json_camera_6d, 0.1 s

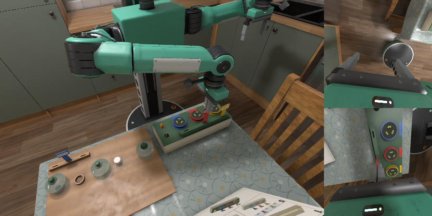R 179 3 635, 6 70 71, -40 -64 66, 2. L 454 -365 818, 7 70 71, -91 34 -25, 110. Camera 635, -6 -70 -71
{"right": {"position": [0.179, 0.003, 0.635], "rotation": [-0.914, 0.324, -0.245, -0.403, -0.637, 0.657], "gripper": 0.002}, "left": {"position": [0.454, -0.365, 0.818], "rotation": [0.419, 0.624, -0.660, -0.905, 0.342, -0.252], "gripper": 0.110}}

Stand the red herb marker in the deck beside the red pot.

{"right": {"position": [0.180, 0.006, 0.638], "rotation": [-0.913, 0.325, -0.245, -0.403, -0.637, 0.658], "gripper": 0.000}, "left": {"position": [0.454, -0.365, 0.818], "rotation": [0.419, 0.624, -0.660, -0.905, 0.342, -0.252], "gripper": 0.110}}
